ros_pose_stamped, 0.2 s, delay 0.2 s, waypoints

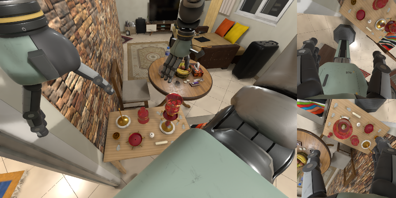R 376 -441 562, 0 0 -100, 0 100 0, 126, tips 0 -75 145, 23 74 147, 0 74 147, -23 74 147. L 335 -30 671, 0 0 -100, 0 -100 0, 126, tips 0 76 145, 23 -74 147, 0 -74 147, -23 -74 147. Base. Camera 114 -54 860, 52 -42 -74, -63 -78 0
right_pose: {position: {x: 0.3765, y: -0.4413, z: 0.5623}, orientation: {x: 0.000, y: -1.000, z: -0.002, w: 0.001}}
right_gripper: {position: 0.1261}
right_thumb: {thumb_x: 0.0000, thumb_y: -0.0753, thumb_z: 0.1451}
right_index: {index_x: 0.0230, index_y: 0.0736, index_z: 0.1467}
right_middle: {middle_x: 0.0000, middle_y: 0.0736, middle_z: 0.1467}
right_ring: {ring_x: -0.0230, ring_y: 0.0736, ring_z: 0.1467}
left_pose: {position: {x: 0.3353, y: -0.0302, z: 0.6707}, orientation: {x: -1.000, y: 0.000, z: 0.001, w: 0.002}}
left_gripper: {position: 0.1261}
left_thumb: {thumb_x: 0.0000, thumb_y: 0.0757, thumb_z: 0.1449}
left_index: {index_x: 0.0230, index_y: -0.0740, index_z: 0.1466}
left_middle: {middle_x: 0.0000, middle_y: -0.0740, middle_z: 0.1466}
left_ring: {ring_x: -0.0230, ring_y: -0.0740, ring_z: 0.1466}
base: {forward: 0.0000, left: 0.0000, turn_left: 0.000}

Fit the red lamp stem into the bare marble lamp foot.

right_pose: {position: {x: 0.3767, y: -0.4399, z: 0.5628}, orientation: {x: 0.000, y: -1.000, z: -0.001, w: 0.001}}
left_pose: {position: {x: 0.3362, y: -0.0294, z: 0.6709}, orientation: {x: -1.000, y: 0.000, z: 0.001, w: 0.000}}
base: {forward: 0.0130, left: -0.0930, turn_left: 0.119}
